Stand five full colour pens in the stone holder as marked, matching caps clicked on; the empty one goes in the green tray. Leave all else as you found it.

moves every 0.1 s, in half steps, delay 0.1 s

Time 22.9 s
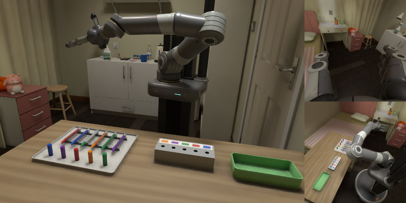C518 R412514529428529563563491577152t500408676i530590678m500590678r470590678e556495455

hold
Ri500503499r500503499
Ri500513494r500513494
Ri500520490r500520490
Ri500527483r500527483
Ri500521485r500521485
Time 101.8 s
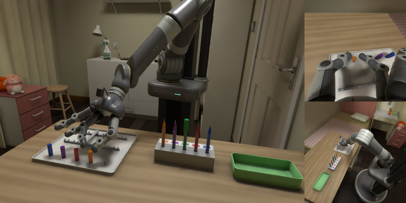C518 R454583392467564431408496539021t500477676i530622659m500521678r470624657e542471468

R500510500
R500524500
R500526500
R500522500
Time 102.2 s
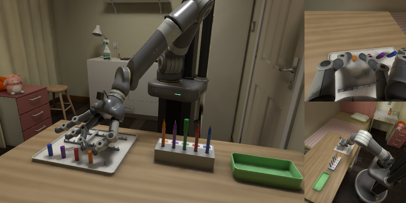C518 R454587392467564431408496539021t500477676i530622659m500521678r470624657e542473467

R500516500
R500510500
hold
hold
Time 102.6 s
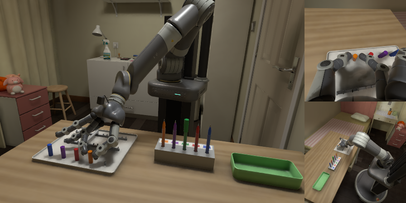C518 R454590392467564431408496539021t500477676i530622659m500521678r470624657e543476464

hold
Rt500505500i500503498m500495500
Rm500494500
Rt500505500m500494500
Rt500505500m500494500
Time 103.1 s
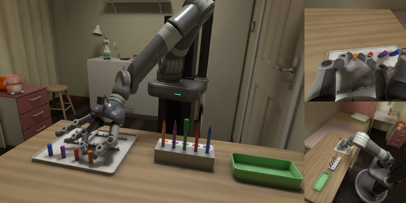C518 R454590392467564431408496539012t500481676i530624657m500516679r470624657e543476464

Rt500501500m500497499
Rt500505498i500498502m500491496r500499501
Rt500509496i500493506m500485493r500495504
Rt500512495i500493506m500482492r500492507
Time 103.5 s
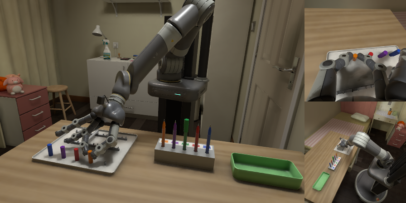C518 R454590392467564431408496539009t500483676i530622659m500515678r470623659e543476464

Ri500492506r500493506
Ri500492506m500482492r500492506
Ri500492506r500491506
Ri500492505r500493505
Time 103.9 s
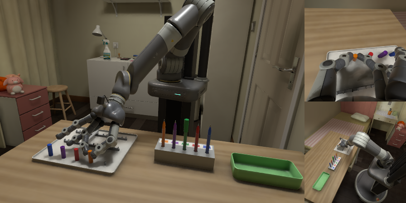C518 R454590392467564431408496539008t500483676i530612667m500514678r470612667e543476464

Ri500492505r500492505
Ri500492505r500492505
R500490500i500492505r500495503
R500476500500498500500i500492504r500496502
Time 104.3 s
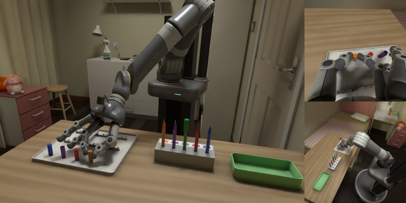C518 R454590392467564431408496539008t500483676i530604672m500514678r470604672e543476464

R498454501
R500436500500496500500r500497501
R507418502500494500500i500497501r500497501
R515406504500494500500r500496502
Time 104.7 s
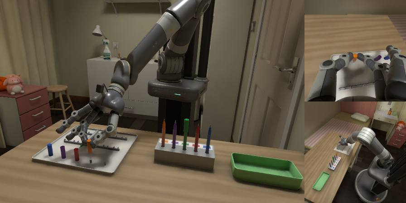C518 R455575392469564429407496536008t500483676i530596676m500514678r470600674e540464475

R529408506500490500500r500495502
R543420508501486502500
R548440511501478502500
R553458510500468500500
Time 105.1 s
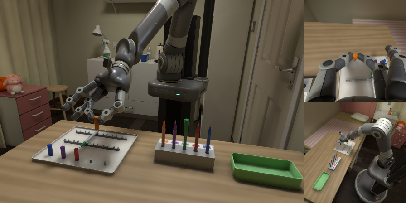C518 R464558394477564427404494526008t500483676i530595676m500514678r470595676e536450496

R561472512502462499500
R571478514502462499500
R582478516500462500500
R586482515500462500500
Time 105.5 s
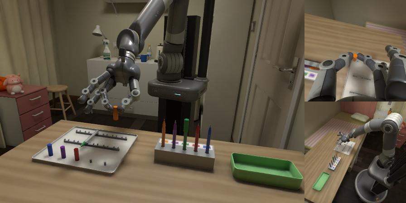C518 R479552396497564423400494498008t500483676i530595676m500514678r470595676e529445509

R586484515502462499500
R584486515502462499500
R579492516500466500500
R575498514500472500500
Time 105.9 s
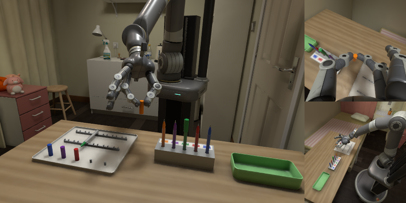C518 R496549399515564425403493475008t500483676i530595676m500514678r470595676e526443516

R564504509502482499500
R552508509502490499500
R535508506
R521506504499496498500
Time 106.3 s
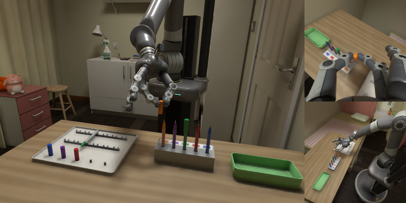C518 R509550402524564427407493464008t500483676i530595676m500514678r470595676e525442521

R511504502
R506502501
hold
hold
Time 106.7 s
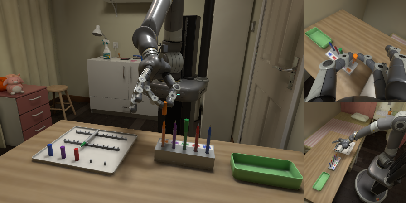C518 R511550402525564427408494462008t500483676i530595676m500514678r470595676e525442520

hold
R500514500500500497500
R501530502
R502540499499500498500
R500540500
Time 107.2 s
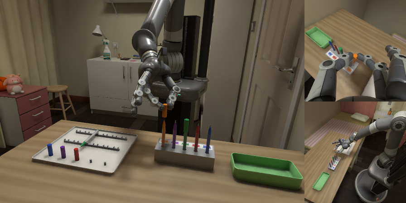C518 R511555402526564427408495462008t500483676i530595676m500514678r470595676e528443514

R500536500
R501528502
R501520502
R498512501
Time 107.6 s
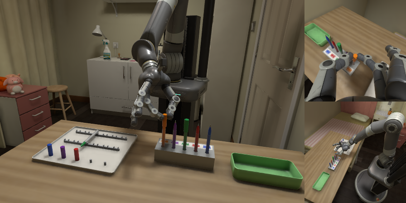C518 R512561402526563427408495462008t500483676i530595676m500514678r470595676e530445508

R500510500
R500508500
R500506500
hold
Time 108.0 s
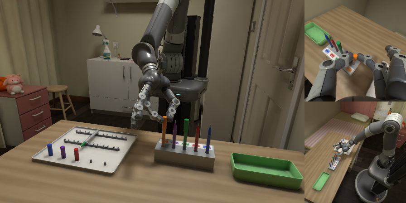C518 R512563402526563427407495462008t500483676i530595676m500514678r470595676e531446506

hold
Rt500506498m500491497
R498504501t500499500m500499500
R498502501t500498500m500501500
R500500500t500497500m500502500
Rt500496500m500503500
R500494500t500496500i500509496m500505500r500509496
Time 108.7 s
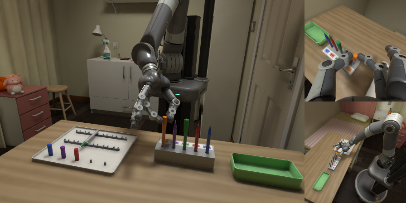C518 R511563402526563427407495462013t500481676i530595676m500517678r470595676e531446506

R500486500500502500500i500517491r500517491
R498476501500504500500i500517490r500517490
R490462500500506500500i500516489r500516489
R479454498499510498500i500514490r500514489
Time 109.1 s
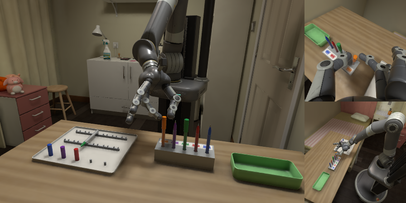C518 R511558402524563426406495465020t500477676i530613666m500521678r470613666e529444513

R458474497499518498500i500511492r500511492
R437502492498526501500i500506495r500507495
R422520489498530501500i500502498
R413526490497530500500i500502498e522514449
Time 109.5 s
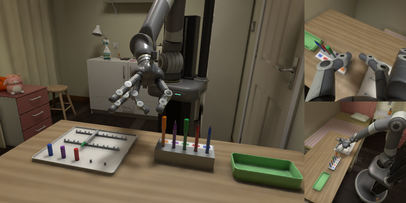C518 R497557400511562423402495482021t500477676i530622659m500521678r470624657e528444513

R407526490497530500500r500501499
R409526488498532501500
R407526490498532501500
R407526490498530501500
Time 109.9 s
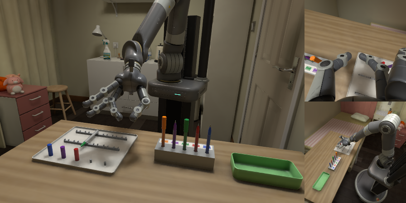C518 R476563398493561421400495505021t500477676i530622659m500521678r470623658e532448499

R406526488498530501500i500503497
R407528490496532501500
R409526488496532501500
R413528488498532501500
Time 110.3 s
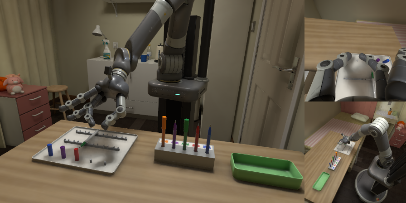C518 R455569396475560424404496528021t500477676i530622659m500521678r470623658e533457484

R428536491498528501500
R445546494498524501500
R468550494498518501500
R486548498498510501500
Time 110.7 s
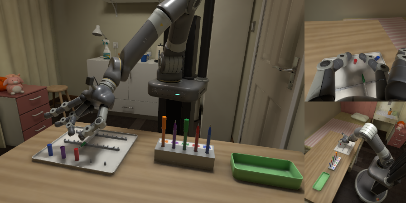C518 R443577395463560429410496543021t500477676i530622659m500521678r470623658e533465473

R497534500500506503500
R500520500
R502510499500502500500
R500506500
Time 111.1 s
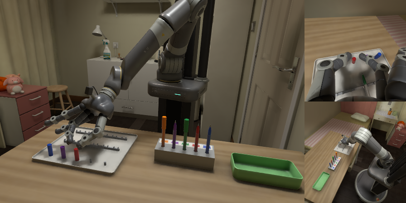C518 R442583395460559430412496547021t500477676i530622659m500521678r470623658e536472466

hold
hold
hold
R500512500
R501524502
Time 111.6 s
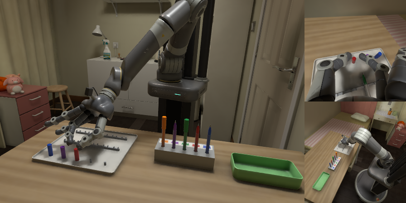C518 R442584395460559430412496547021t500477676i530622659m500521678r470623658e536474465

R502526499
R500522500
R500516500
R500510500
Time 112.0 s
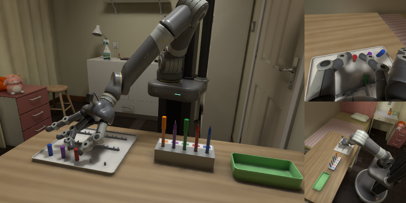C518 R442589395460559430412496547021t500477676i530622659m500521678r470623658e537478461

R500504500
hold
hold
Rt500505500i500503497m500494500
hold
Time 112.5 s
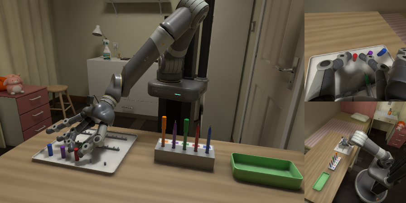C518 R442590395460559430412496547021t500477676i530622659m500521678r470623658e537479461

Rt500505500m500494500
Rt500505500i500503497m500494500
Rt500501500m500498499
Rt500504498i500502498m500492496r500500499
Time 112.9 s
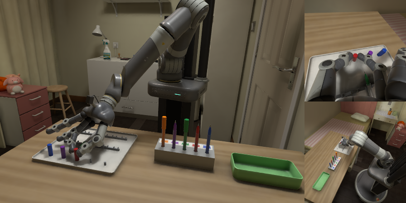C518 R442590395460559430412496547011t500482676i530621660m500516679r470623658e537479461

Rt500508496i500498501m500486493r500496503
Rt500511495i500494504m500482492r500492506
Ri500493505r500493506
Ri500495503r500495503
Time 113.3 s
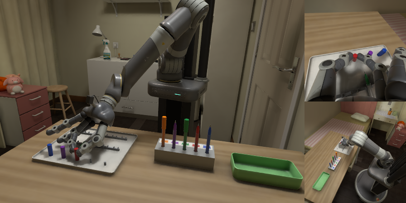C518 R442590395460559430412496547008t500483675i530615665m500514677r470615665e537479461

Ri500499501r500498502
Ri500501499r500497502
Rr500493504
R498494501
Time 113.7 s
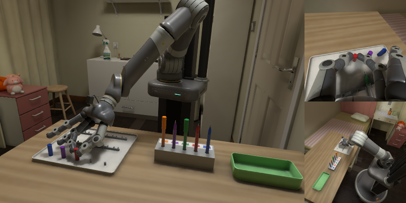C518 R442590395460559430412496547008t500483675i530607671m500514677r470610669e537479461

R498484501500498500500i500496502
R500466500500496500500i500494503r500496502
R500448500500496500500i500494503r500495502
R503430500500494500500i500494503
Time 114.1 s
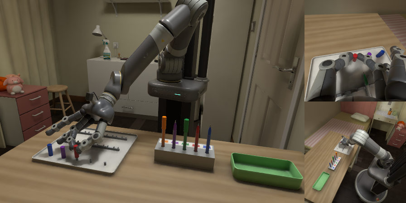C518 R442585395461559429411496546008t500483675i530603672m500514677r470601673e536473466

R508414501500492500500i500494503r500496502
R520408503500490500500i500495502r500496502
R540412503500490500500i500496502
R548432501500486500500
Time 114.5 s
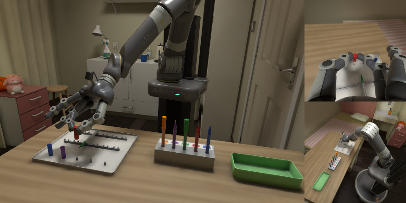C518 R446566395465559427408496540008t500483675i530597675m500514677r470596676e534457483

R547456500500474500500
R547474500500466500500e463470550
R554482502502464499500
R568484504502464499500
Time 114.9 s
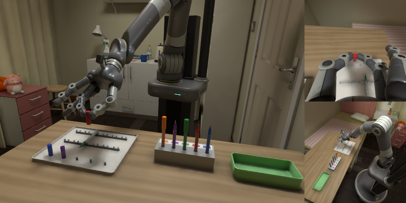C518 R457556395480559422402495521008t500483675i530595676m500514677r470595676e528450496

R581488502500464500500
R588490501500464500500
R591492502502464499500
R590492503502464499500
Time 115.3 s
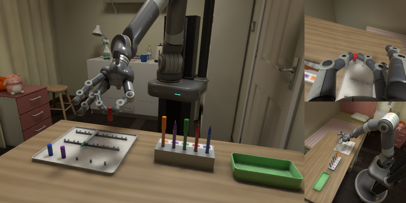C518 R475553395501559419400494495008t500483675i530595676m500514677r470595676e527446504

R590490500499464498500
R590490500499464498500
R590492500502464499500
R590492500502462499500
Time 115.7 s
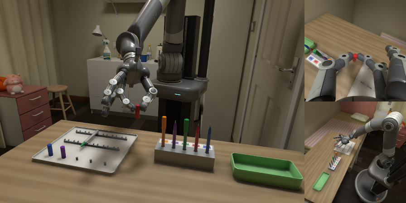C518 R495551395522559422405494469008t500483675i530595676m500514677r470595677e526445508

R590490500500462500500
R587492500500464500500
R582492499502464499500
R576496498502468499500e514506479
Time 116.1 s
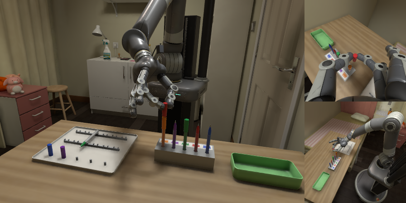C518 R515549396542559431417493444008t500483675i530595676m500514677r470595677e527445507

R574500499500472497500
R570504500499478498500
R556510501500486500500
R543510500500490500500
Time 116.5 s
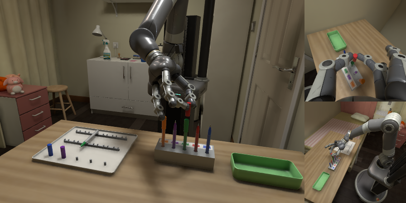C518 R530549395553559440428494431008t500483675i530595676m500514677r470595677e529446505

R527506500
R513504500
R506502501500498500500
R503502500
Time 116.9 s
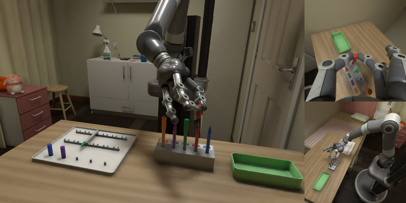C518 R536551395556560442431494428008t500483675i530595676m500514677r470595677e531446504

hold
hold
R500512500500500497500
R500528500
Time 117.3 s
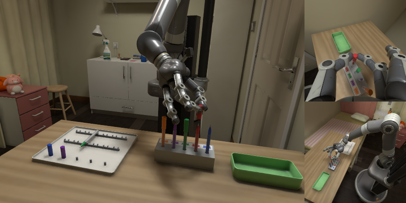C518 R537551395556559442432494427008t500483675i530595676m500514677r470595677e531447503

R500538500499500498500
R500540500
R500534500
R500528500
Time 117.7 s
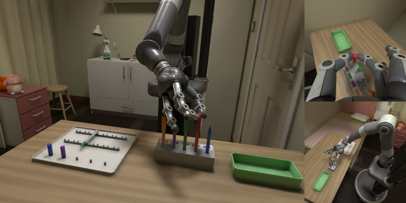C518 R537559395557559443432494427008t500483675i530595676m500514677r470595677e532450496

R498518501
R500512500
R500508500t500511496i500499500m500484494
R500508500
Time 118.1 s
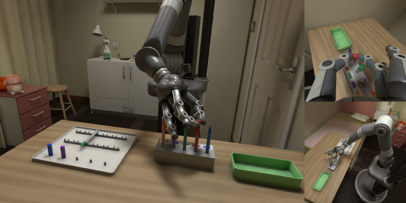C518 R537563395557558442432494427008t500483675i530595676m500514677r470595677e532451493

hold
hold
R501502502t500507497m500487495
Rt500502499m500495498
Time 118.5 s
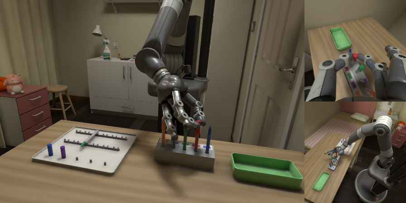C518 R537563395557558442432494427008t500483675i530594676m500515678r470595677e532451493

R500500500t500499500m500501500
Rt500498500m500502500
R500498500t500497500m500503500
R500496500t500496500m500503500
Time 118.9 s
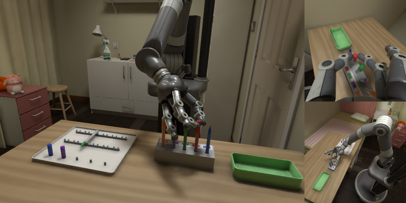C518 R537563395557559442432494427013t500481675i530594676m500517678r470595677e532451494

R500486500500502500500
R498476501500504500500i500514493m500503500r500514493
R497458502500506500500i500517491r500517491
R488446501500510500500i500517490r500521487
